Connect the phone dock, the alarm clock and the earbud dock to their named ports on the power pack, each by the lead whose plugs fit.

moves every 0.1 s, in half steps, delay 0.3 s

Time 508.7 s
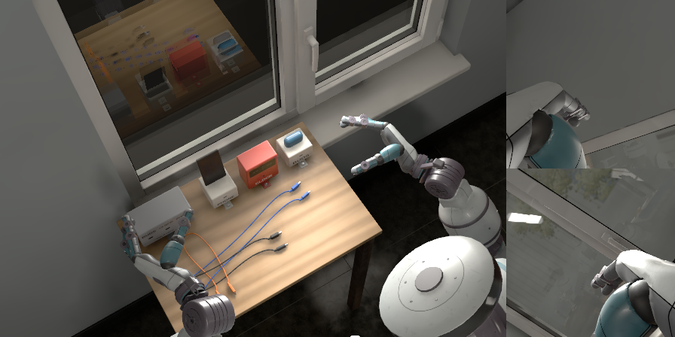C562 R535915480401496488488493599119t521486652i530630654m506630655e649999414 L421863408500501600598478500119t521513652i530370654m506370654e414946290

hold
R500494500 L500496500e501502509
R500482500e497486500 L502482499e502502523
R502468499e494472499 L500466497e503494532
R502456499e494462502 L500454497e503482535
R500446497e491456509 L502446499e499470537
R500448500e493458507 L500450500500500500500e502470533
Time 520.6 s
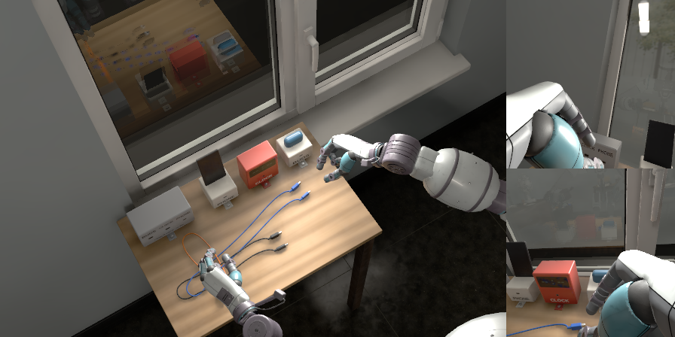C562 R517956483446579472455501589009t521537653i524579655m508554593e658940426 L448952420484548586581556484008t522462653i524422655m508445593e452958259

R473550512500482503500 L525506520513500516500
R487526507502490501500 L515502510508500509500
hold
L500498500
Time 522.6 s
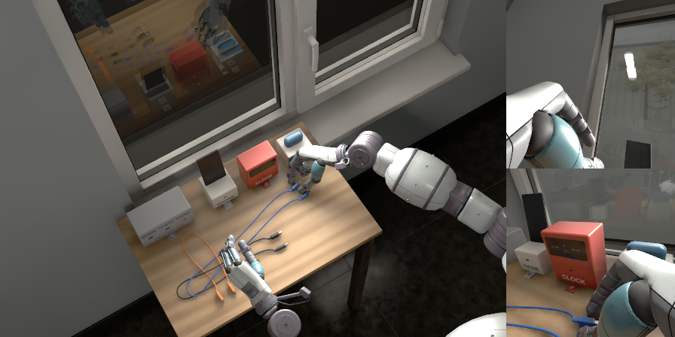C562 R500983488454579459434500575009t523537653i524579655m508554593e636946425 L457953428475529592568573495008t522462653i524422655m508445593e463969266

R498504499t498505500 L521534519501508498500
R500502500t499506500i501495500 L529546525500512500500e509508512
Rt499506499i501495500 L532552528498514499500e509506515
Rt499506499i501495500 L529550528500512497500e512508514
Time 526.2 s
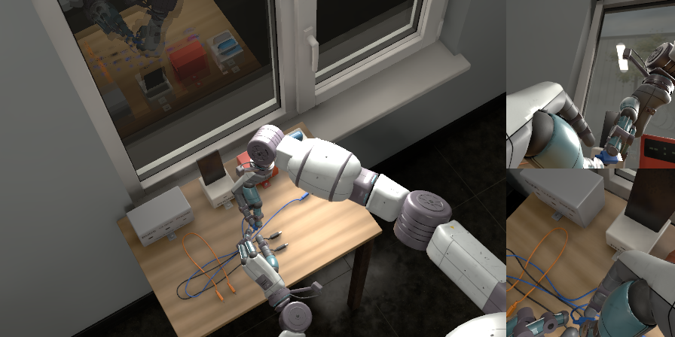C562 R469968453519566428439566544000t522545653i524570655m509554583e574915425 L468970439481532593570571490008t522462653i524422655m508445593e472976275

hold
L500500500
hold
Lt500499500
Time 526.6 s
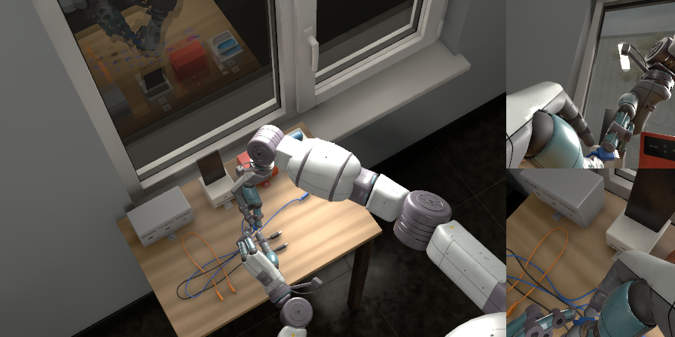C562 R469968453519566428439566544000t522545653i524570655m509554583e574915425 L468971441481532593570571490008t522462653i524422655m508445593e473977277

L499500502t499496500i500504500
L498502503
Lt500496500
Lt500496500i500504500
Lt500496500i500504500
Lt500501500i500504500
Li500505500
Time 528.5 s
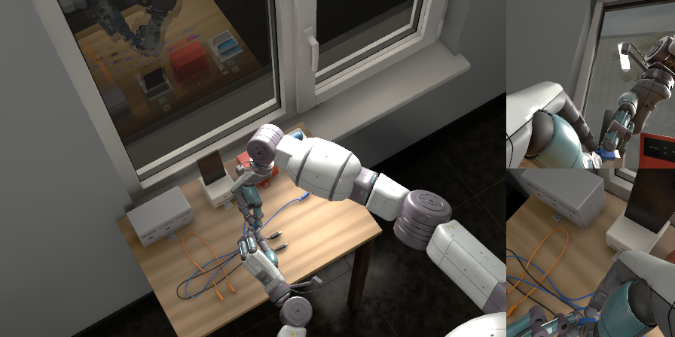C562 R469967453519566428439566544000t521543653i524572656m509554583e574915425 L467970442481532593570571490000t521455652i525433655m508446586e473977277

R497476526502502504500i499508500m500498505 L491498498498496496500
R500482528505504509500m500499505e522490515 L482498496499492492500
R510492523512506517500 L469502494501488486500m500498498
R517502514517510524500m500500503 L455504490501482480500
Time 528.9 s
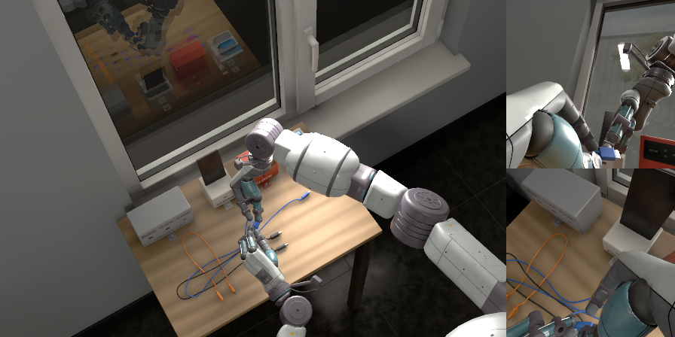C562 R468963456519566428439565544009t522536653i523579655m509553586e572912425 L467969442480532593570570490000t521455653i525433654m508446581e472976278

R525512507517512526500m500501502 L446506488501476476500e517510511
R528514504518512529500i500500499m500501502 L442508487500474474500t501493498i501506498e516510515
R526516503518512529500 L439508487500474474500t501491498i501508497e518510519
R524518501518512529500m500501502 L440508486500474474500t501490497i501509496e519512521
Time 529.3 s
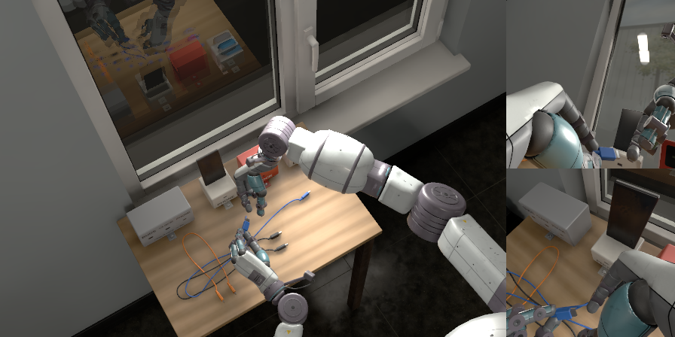C562 R470963461505575434433552554013t521534653i523583655m509553591e583915430 L459970440475535590579561499000t521455653i525433654m508444579e474978278

R523516503516510531500m500501501 L440508486500474474500t501489497i501511496e519510525
R524518501516510531500 L439508487500474472500t502487496i502512496e519508528
R523518503518512529500 L439506487501474473500t502487496i502513496e515504532
R523518503518512529500 L439506487500474474500i502513495
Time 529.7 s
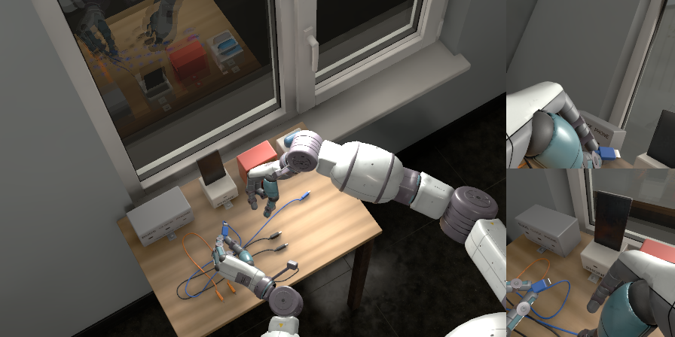C562 R474966462483583447430528565014t521534653i523582655m509554593e605928432 L445972437466540585588544514000t521454652i525433654m508444579e477980282

R523520503518512529500 L439506487498474473500t501486496i502513495
R523520503519512531500 L439506487498474473500
R523522503519510531500 L439506487500474474500e506496543
R523522503518510529500 L439506487500474474500e502492545
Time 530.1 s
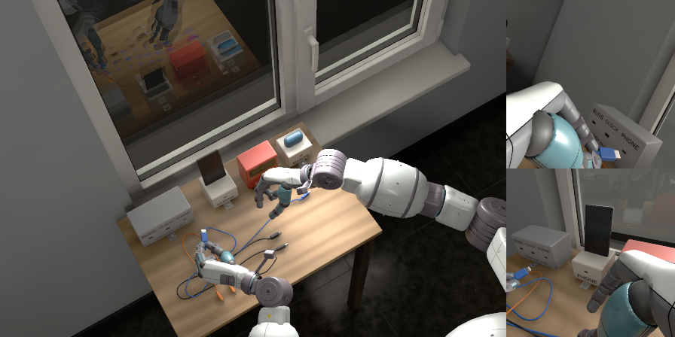C562 R479970463459583463432500574014t521534653i523583655m509554593e627942428 L430974433459549577591523533000t521454653i525434654m508444579e481981289

R522520505516512528500 L437506486500474474500e503490548
R520522503517512526500 L439508487498474473500e502488550
R516518502514508521500 L441506491500476474500e499484553
R510514500509506515500 L444504494500478477500e496482550
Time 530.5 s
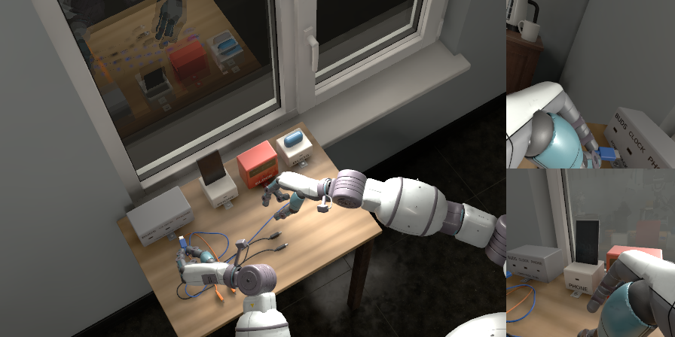C562 R482973464442578476439478577014t521534653i523583655m509554593e637950422 L418975431456556571587508548000t521453653i525433654m508444579e482980296

R503508502 L455506502500484484500
L467506512499490492500
L480504515t502488496i502512496
R502502501500500500500 L491502511500498497500t502490497i502511497
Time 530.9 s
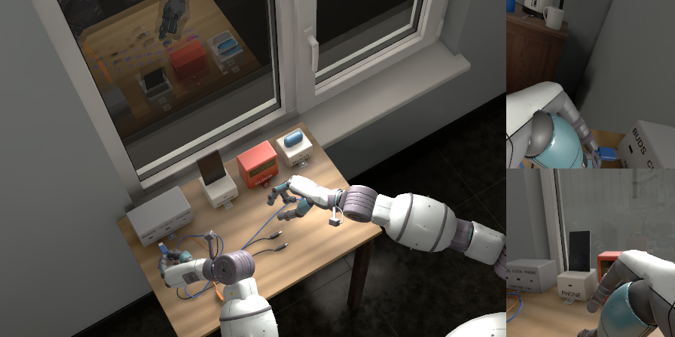C562 R485976465431571486448464577014t521534653i523583655m509554593e643960413 L405977429456563563578492562000t521453653i525433654m508444579e482977306

L496502505t501494498i501506498
L499500502
Lt501493498i501506498
hold
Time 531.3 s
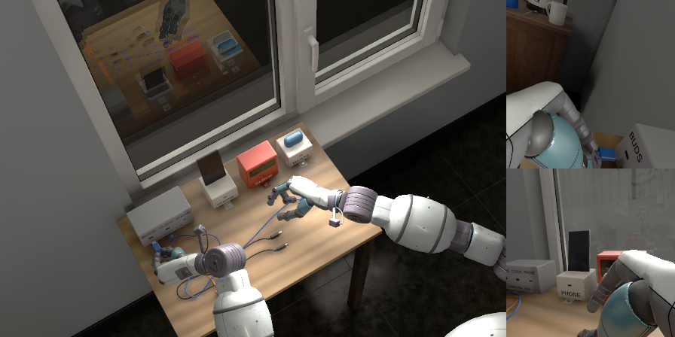C562 R485976465430570486448463577014t521534653i523583655m509554593e643960413 L402978431456565562576490564000t521454653i525433655m508444579e482975312

hold
L499498502499500504500
L496498505498502506500
L494498508498502506500
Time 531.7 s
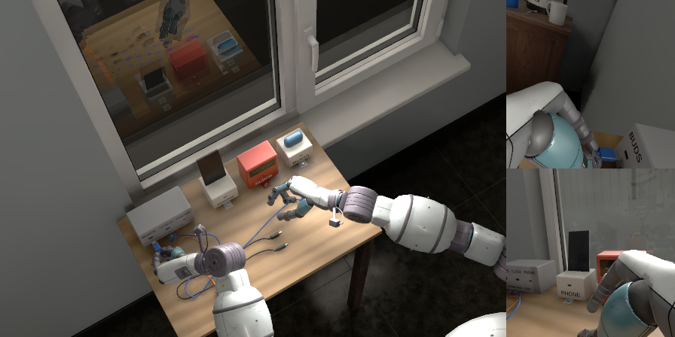C562 R485976465430570486448463577014t521534653i523583655m509554593e643960413 L402978431456565562576490564000t521454653i525433655m508444579e482975312

L494498508498502506500
L494498508
L495500506
L497500508
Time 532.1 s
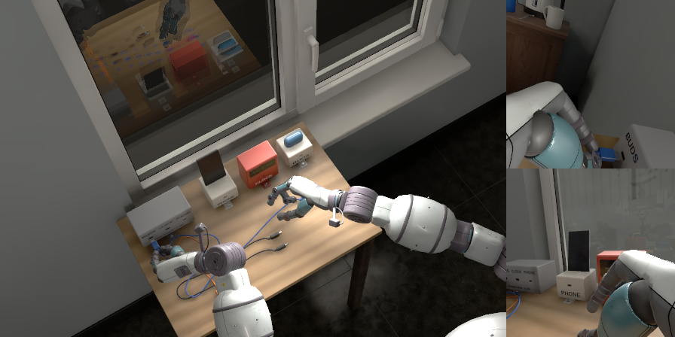C562 R485976465430570486448463577014t521534653i523583655m509554593e643960413 L401978433454564561577494564000t521454653i525433655m508444579e481974312

L497500508
L497500508
L498500506t501492498i501508498
Lt501491498i501509497
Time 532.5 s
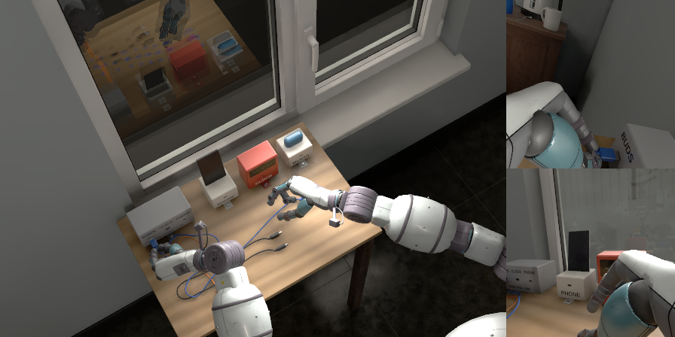C562 R485976465430570486448463577014t521534653i523583655m509554593e643960413 L399978434454564561577495563000t521454653i525433655m508444579e481974314

L498500503t502489497i502511496
Lt502487496i502513495
Lt502486496i502514495
Lt503485495i503516494
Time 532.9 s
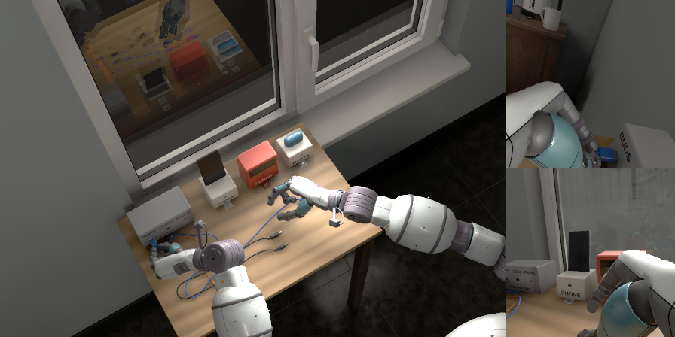C562 R485976465430570486448463577014t521534653i523583655m509554593e643960413 L399977434454564561577495564000t520453653i525433655m508444579e481973314

L498500506
L497500508
L495500509
L494500511
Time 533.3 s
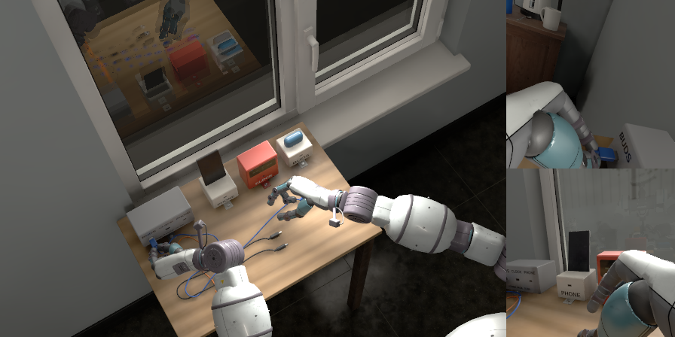C562 R485976465430570486448463577014t521534653i523583655m509554593e643960413 L399977434454564561577495564000t520453653i525433655m508444579e481973315

L493500515
L494502518
L494502513
L494500513
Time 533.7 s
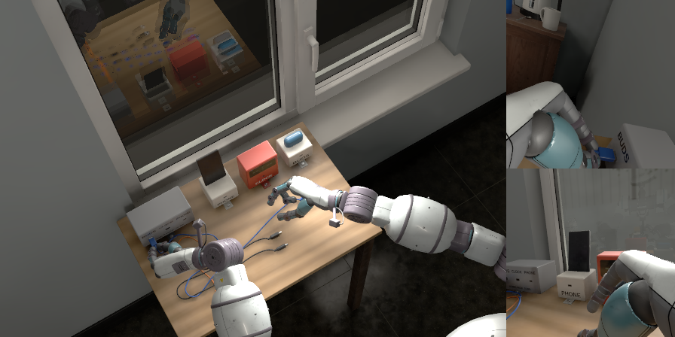C562 R485976465430570486448463577014t521534653i523583655m509554593e643960413 L399977436454564561577495564000t520452653i525432655m508444579e480973316

hold
R499502502
hold
hold
L495500509t503488496i502515494
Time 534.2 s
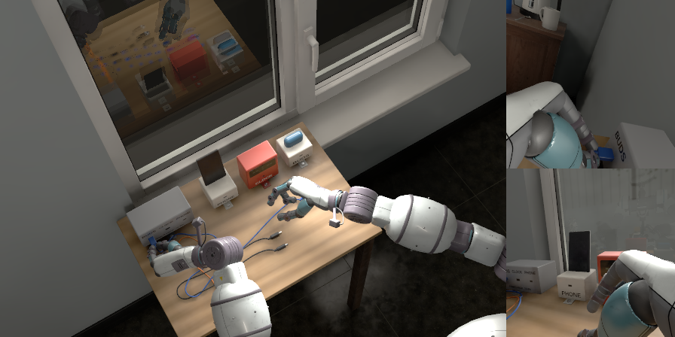C562 R485976465430570486448463577014t521534653i523583655m509554593e643960413 L398977436454564561577495564000t519452652i525432655m508444579e481972317

L497502508t503490497i502513496e492494501
L498502503t503492498i502511497
L500500500t503494498i502510497
L501502498i502509497
L501502498t502494498i501508497
L501500498t502494499m500501501
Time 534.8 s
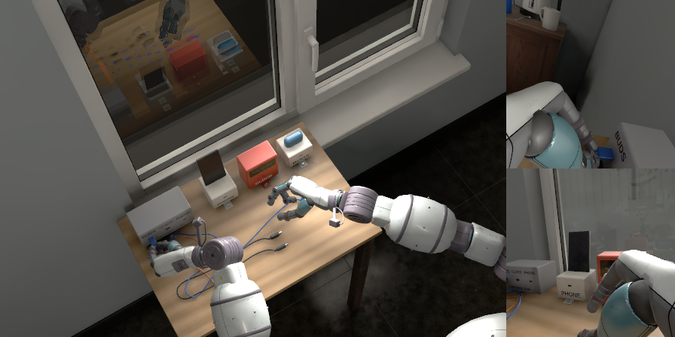C562 R485976465430570486448463577014t521534653i523583655m509554593e643960413 L398977436453564561577495564000t519452653i525432656m508444579e480972316

Li501507498
Li501507498m500501502
Lt502495499i501506499m500500502
R501498498t500503500 Lt501496499i500505499m500500503
R503490492496502499500i500496501 Lt501499499i500501499m500500504
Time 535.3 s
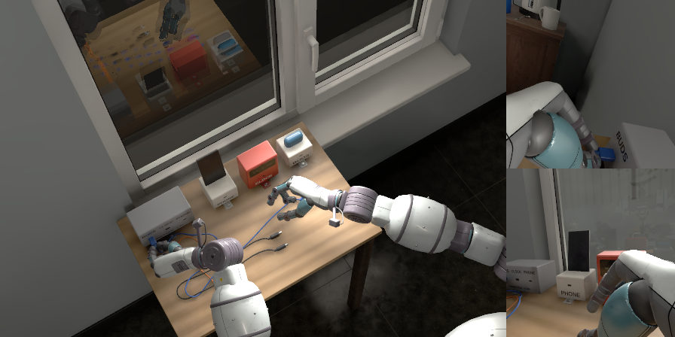C562 R485976465430570486448463577014t521534653i523583655m509554593e643960413 L399978436454564561577495563000t520453653i525432655m508445579e480972315

R506478487492502497500t500506498i500496499m500500499 L501500498t501504499i499495499m500500507
R513460474485504496500t500501500i499500500m500500501 L502498497t501508500i498486501m500500508
R519448464479508494500i500499500m500500501e509498502 L504494495t501508500i499490499m500500507
R520464455473510492500t500505499i501493499m500500499 L505484491m500500503
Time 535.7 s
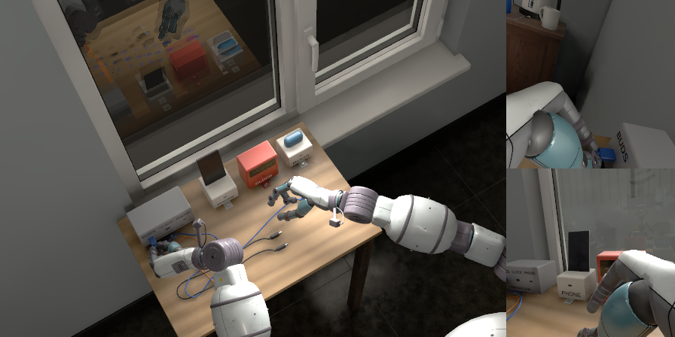C562 R485975464431571485448465578011t522536653i523581655m509554593e643961412 L399978436454564561577495563000t521454653i525432656m508445583e480972315

R520486452472510490500t500500501i500499500m500500499 L509474489t500502500i500499499m500500502
R518520451472508490500t500499500 L516468487499502502500m500501502
R518540458476508491500m500500501 L522464485498506506500
R515540468482506494500i500501500 L532468485500514513500e491512457
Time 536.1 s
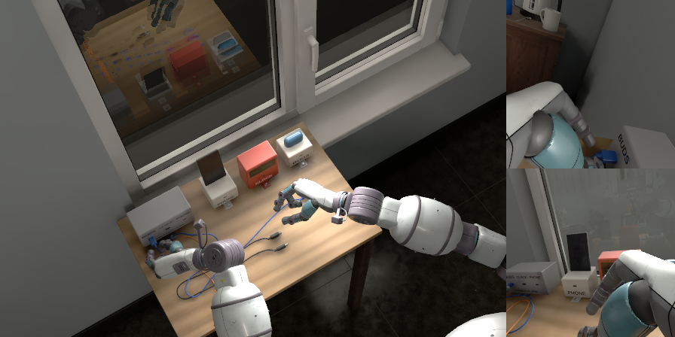C562 R489967456433571478452481586005t522539653i524576654m509554592e645961412 L400975434454564561577495563008t522462653i524422654m508445591e480973314

R509526479488502496500 L540476485501520518500e489514440
R503512490494500498500 L544482486500524523500e489516430
L548484487500526526500e489514427
R500502500 L550486488500528526500e486510425
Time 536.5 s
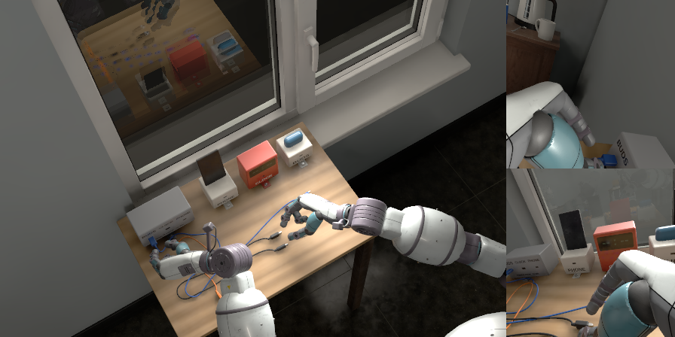C562 R493974447435570470456499590009t521537653i523579654m509554593e647966407 L407967431454560565583502556008t522462653i523421655m508446593e478975306

L548484487501528524500e484504426
L548484487501528524500e481500427
L548484487501528524500e480496428
L550486488501528524500e478492431
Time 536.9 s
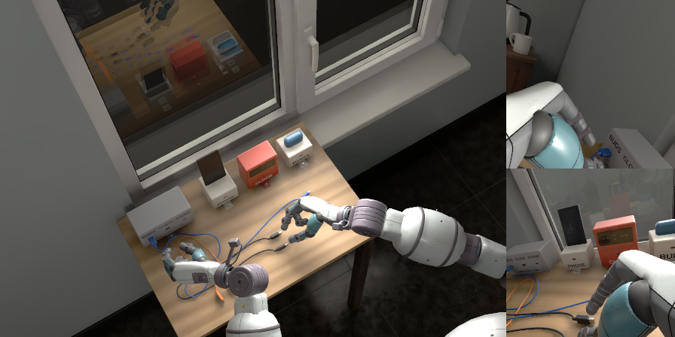C562 R493975446435570469456499590009t521537653i523579654m509554593e647966406 L416964429457553573590517541008t522462653i523421655m508446593e476977294

L547484489502528527500
L547484489500528526500
R500500500 L548484487501528524500
L548482487501528524500
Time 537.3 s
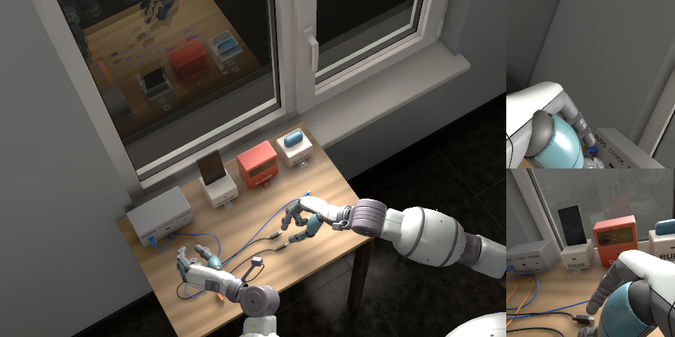C562 R493975446435570469456499590009t521537653i523579654m509554593e647966406 L427960426464546581592533522008t522462653i523421655m508446593e472977280

L547484489500528526500e471474446
L546482490500528526500e468470450
L547484489501528524500e473472453
L544484489503528522500e475474457
